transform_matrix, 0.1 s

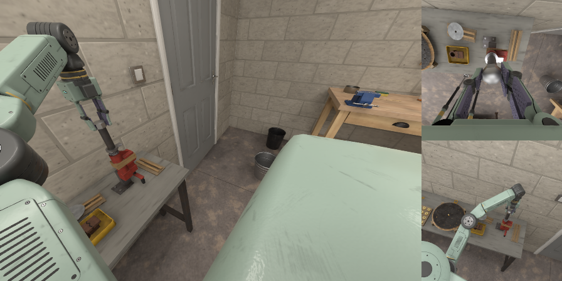R 806 -184 367, 0 0 -100, 24 -97 0, 36. Base. Camera 210 -70 609, 49 -65 -58, -80 -61 0
matrix: 0.970 0.244 0.002 0.806 0.244 -0.970 0.001 -0.184 0.003 -0.001 -1.000 0.367; gripper: 0.036
base: 0.000 0.000 0.000

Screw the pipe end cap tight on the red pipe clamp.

matrix: 0.969 -0.248 0.003 0.804 -0.248 -0.969 0.000 -0.185 0.003 -0.001 -1.000 0.367; gripper: 0.027
